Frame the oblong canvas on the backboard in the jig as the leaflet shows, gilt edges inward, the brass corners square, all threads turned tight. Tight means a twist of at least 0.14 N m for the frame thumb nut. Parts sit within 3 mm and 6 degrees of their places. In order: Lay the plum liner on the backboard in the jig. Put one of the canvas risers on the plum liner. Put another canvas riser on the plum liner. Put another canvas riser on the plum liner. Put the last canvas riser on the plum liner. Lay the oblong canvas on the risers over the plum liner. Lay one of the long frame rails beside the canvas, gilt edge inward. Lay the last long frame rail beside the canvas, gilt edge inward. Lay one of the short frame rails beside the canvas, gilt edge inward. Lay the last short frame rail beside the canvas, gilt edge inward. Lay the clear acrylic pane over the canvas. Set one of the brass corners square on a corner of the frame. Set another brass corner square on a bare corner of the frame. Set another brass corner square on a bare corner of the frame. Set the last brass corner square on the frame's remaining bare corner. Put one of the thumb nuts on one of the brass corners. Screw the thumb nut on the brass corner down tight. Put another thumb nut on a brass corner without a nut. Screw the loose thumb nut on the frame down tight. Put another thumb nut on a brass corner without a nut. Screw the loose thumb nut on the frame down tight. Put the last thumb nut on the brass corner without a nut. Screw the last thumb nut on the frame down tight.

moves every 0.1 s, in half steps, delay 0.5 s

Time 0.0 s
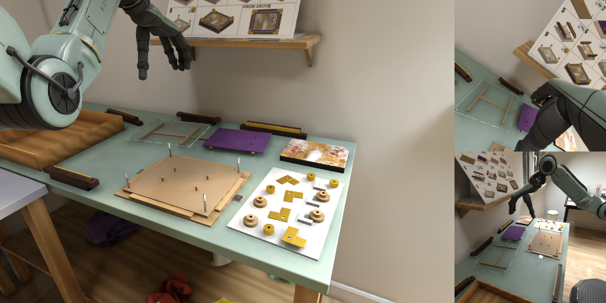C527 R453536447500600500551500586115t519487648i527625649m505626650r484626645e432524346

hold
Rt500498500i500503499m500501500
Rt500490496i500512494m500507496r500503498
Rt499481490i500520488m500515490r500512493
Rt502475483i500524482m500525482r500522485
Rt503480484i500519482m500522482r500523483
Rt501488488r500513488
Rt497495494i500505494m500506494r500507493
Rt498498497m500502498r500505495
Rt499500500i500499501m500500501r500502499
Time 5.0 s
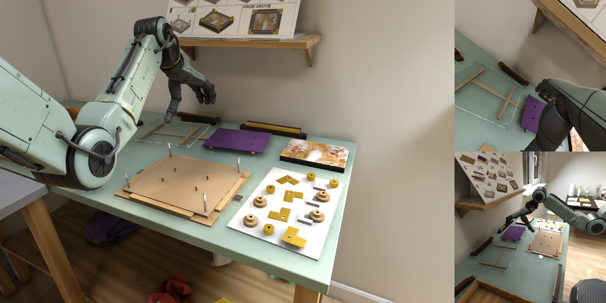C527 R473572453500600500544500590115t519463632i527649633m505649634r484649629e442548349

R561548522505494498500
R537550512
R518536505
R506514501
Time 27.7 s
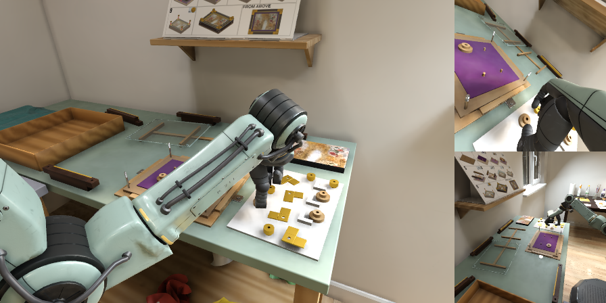C527 R516595380500600500512500599025t522526629i522587630m508553589r487548580e449564306

R498536499
R498528499
R500516500
R500504500
hold
Ri500500501
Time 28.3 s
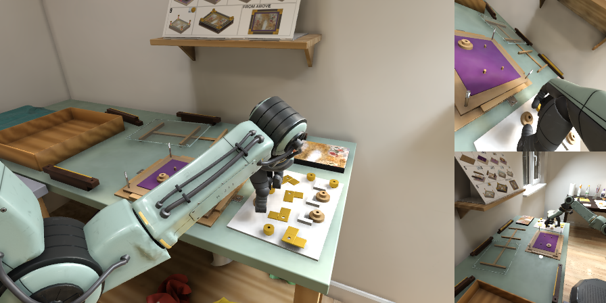C527 R516598380500600500512500599025t522526629i522587630m508553589r487548580e448565305

hold
hold
Rt500503500i500498501
Rt500505500i500496501
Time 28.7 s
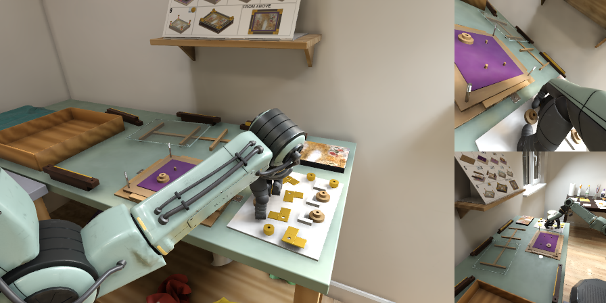C527 R516602380500600500512500599024t522526629i522587629m508553589r487548580e447565305

hold
Rt500503500i501496500
Ri501495500
Rt500502500
Rt500502500i500496501
Rt500499500i500500501
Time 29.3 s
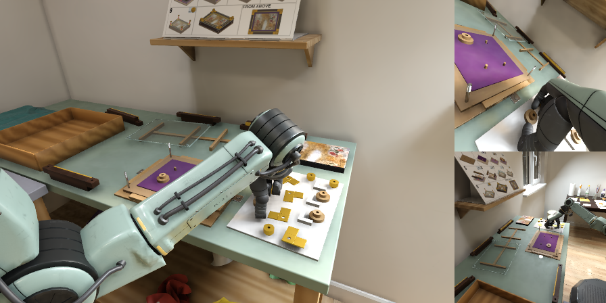C527 R516602380500600500512500599019t522530629i523583630m508553589r487548580e447565305

Rt500502499i500498499m500500498r500500498
Rt500505498i500495498m500499496r500500496
R500494500t501506498i501495498
R498476499t500507498i501493498m500500496r500500496
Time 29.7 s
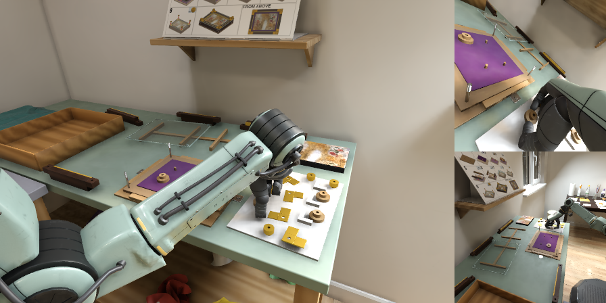C527 R516602380500600500512500599015t522531629i523579630m508553589r487548580e447565305

R484462505m500500496r500500497
R456458516m500500496r500500497
R431462521i501492497m500500496r500501497
R420466525
R415474527m500500496r500501497
R414476528
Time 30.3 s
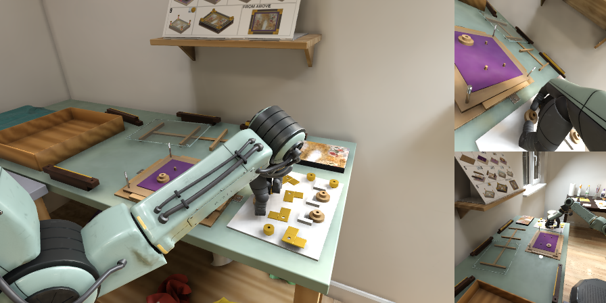C527 R516600380500600500512500599013t523533628i523579630m508552585r487548575e447565305

R415486527m500501497r500501497
R415500527
R431516521
R462532512m500501499r500501499
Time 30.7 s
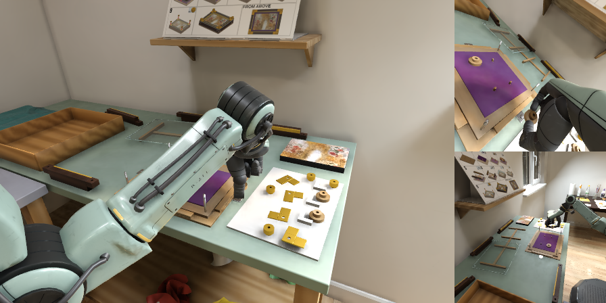C527 R500591385501600500512500599013t523533628i523578630m508552580r487549571e439567304

R487532504
hold
R500502500
hold
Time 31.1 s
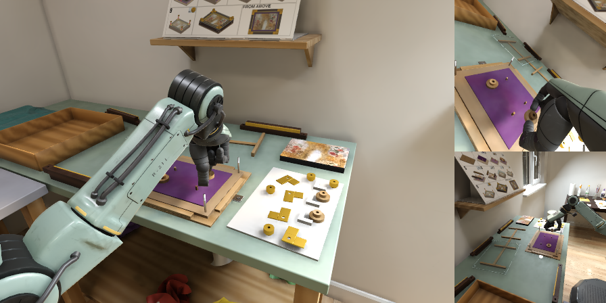C527 R483588390501600500512500599013t523533628i523578630m508553576r487550568e434568301

hold
hold
hold
hold
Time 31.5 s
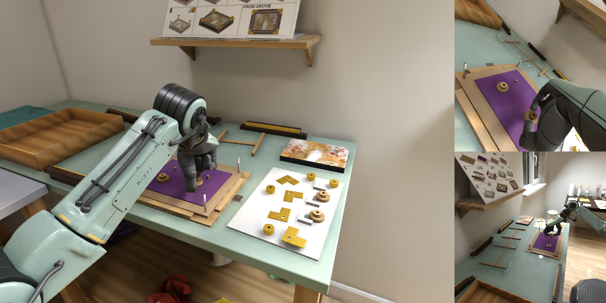C527 R478594392500600500512500599013t523533628i523578630m508554575r487551567e430568299

R500502500
R500506500
R501508498
R501508498
R500508500
R500510500
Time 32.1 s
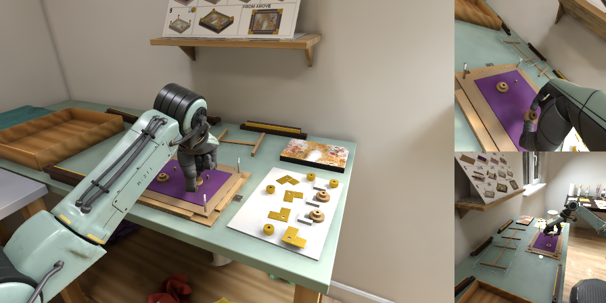C527 R478594392500600500512500599013t523533628i523578630m508554575r487551567e430568299

R500510500
R498510499
R498508499
R500508500
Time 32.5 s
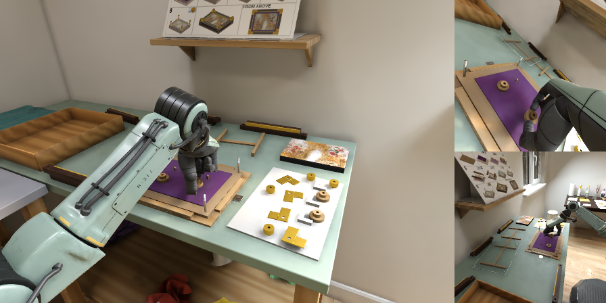C527 R478596392500600500512500599013t523533628i523578630m508554575r487551567e430568298

R500506500501500498500
R500504500
hold
hold
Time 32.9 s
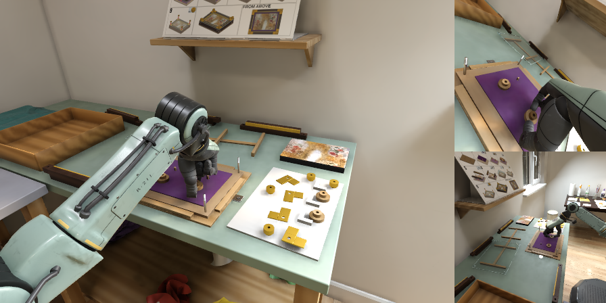C527 R478598392500600500512500599013t523534628i523578630m508554575r487551567e429568297

Rt500504499i501493497
Rt500501500i500498499
Rt500499500i500501500
hold
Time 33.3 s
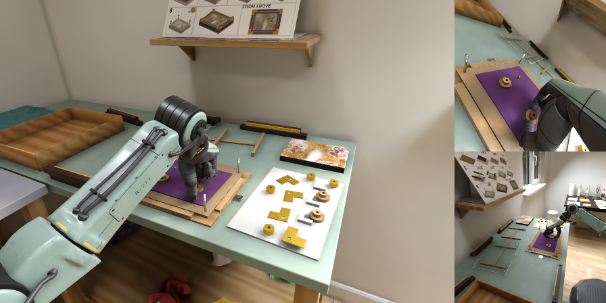C527 R478599392501600500512500599013t523534628i523578630m508554575r487551567e429568297

Rt500499500i500501500
Rt500499500i500501500
Rt500497500i499503500
Rt500492501i499508500m500499504r500499504
Rt500494500i499509500m500498508r500497507
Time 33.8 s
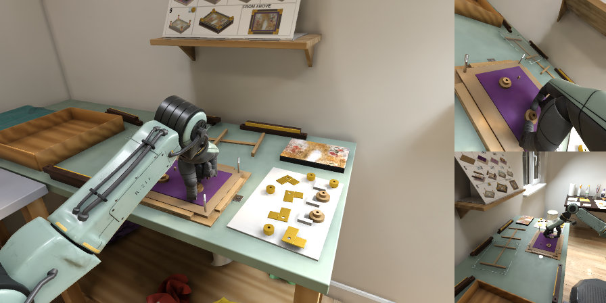C527 R478599392501600500512500599015t523533629i523579630m508554575r487551567e429568297

Ri499508500m500498509r500497508
R500494500t500500499m500500507r500499507
R503470499500498500500m500501506r500500505
R511442496500496500500i500498500
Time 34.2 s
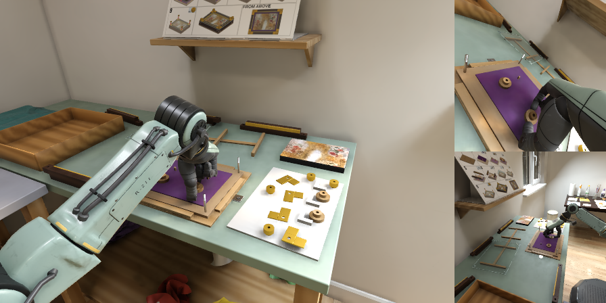C527 R478599392501600500512500599021t522528629i523583630m508554576r487551568e429568297

R536434487499490502500i501497500r500500502
R563440478499482502500m500500501
R585462469498474499500i500498500
R598486464498472499500
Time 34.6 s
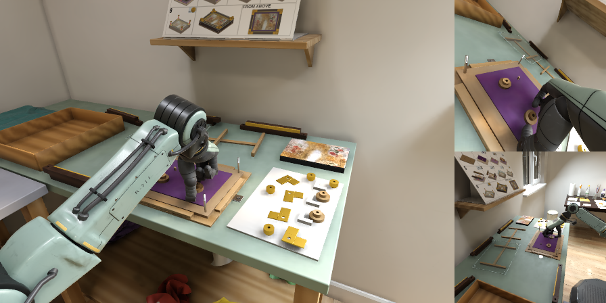C527 R478596392501600500511499599027t522525629i522591630m508552587r487548578e430568298

R601504464499472502500
R600510465499470502500
R598512464498470499500
R598512464498472499500
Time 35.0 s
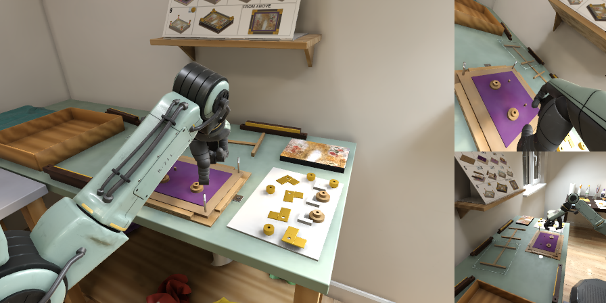C527 R488584388501600501501499600026t522525628i523588630m508553589r487548580e436567303

R598512464498472499500
R598512464498470499500
R590516467498472499500
R582516470501476498500
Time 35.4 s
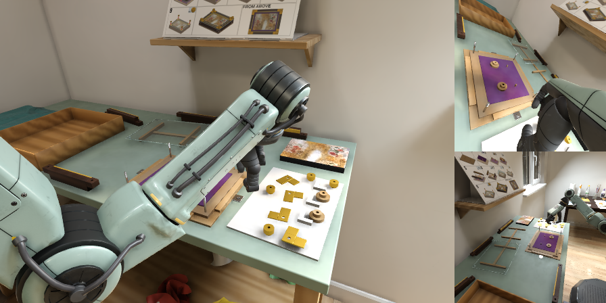C527 R513585379500600501475499597025t522525628i522587630m508553589r487548580e457561310

R566522475501482498500
R544530484499488497500
R521526493499494497500
R506512496
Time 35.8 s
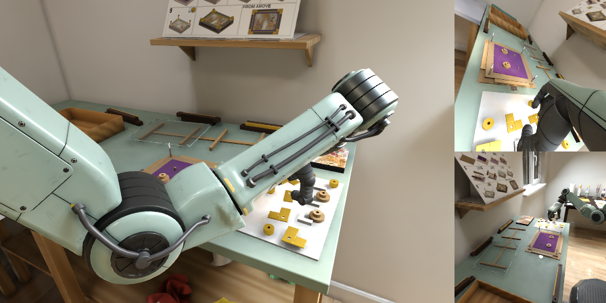C527 R532588372499600500456500590025t522525628i522587630m508553589r487548580e472554312

hold
hold
hold
hold
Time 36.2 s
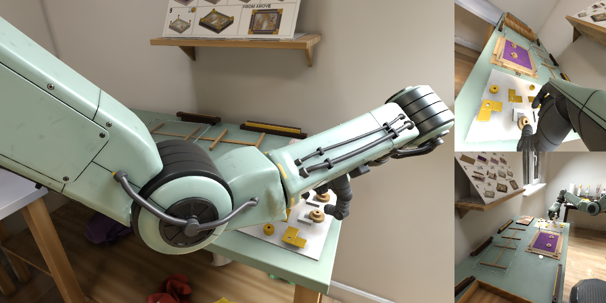C527 R544594367499600501445499584025t522525628i522587630m508553589r487548580e485545313

hold
R500518500
R502534501
R499536502
R499526502
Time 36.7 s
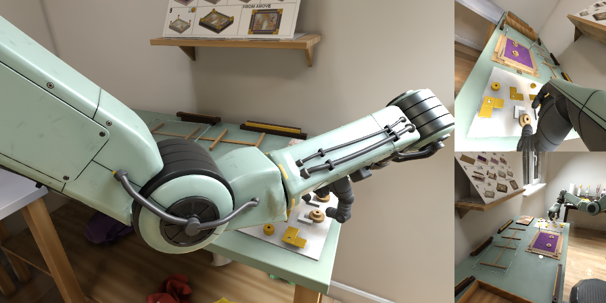C527 R545595367500600501445500584025t522525628i522587630m508553589r487548580e486544313

R500514500
R501504498
R501504498498500499500
hold
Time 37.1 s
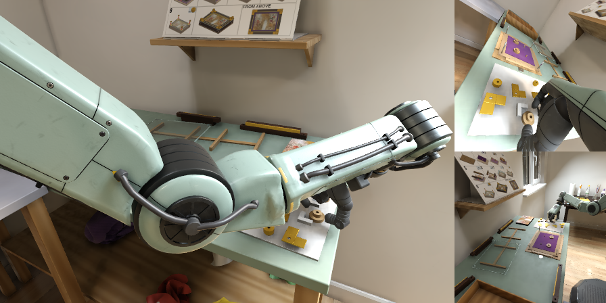C527 R545600367500600500445500584025t522525628i522587630m508553589r487548580e486544313

Ri500500501
hold
Rt500501500i500499501
Rt500505500i500496501
